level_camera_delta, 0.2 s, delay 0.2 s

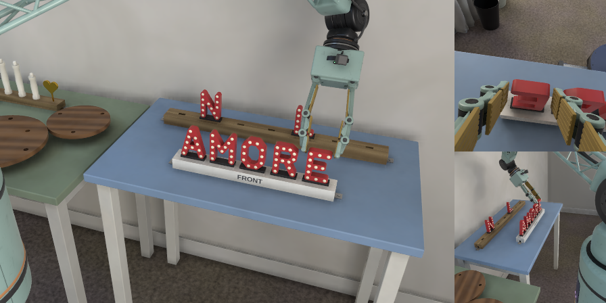R 251 611 977, -18 78 -60, -95 0 30, 68. Camera 1495, 1 54 84, 100 -3 0

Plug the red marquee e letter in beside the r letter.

R502489508500500500500
